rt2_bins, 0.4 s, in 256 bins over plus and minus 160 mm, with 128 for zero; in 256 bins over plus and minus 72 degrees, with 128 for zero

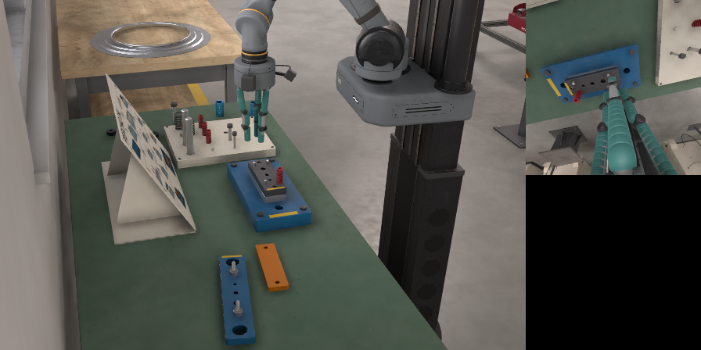R 393 27 156, 0 1 -100, 57 -82 -1, 25. Base. Camera 685 1518 879, -18 -86 -48, -98 20 1

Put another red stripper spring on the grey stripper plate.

0 156 56 125 128 128 128 206 128 128 128
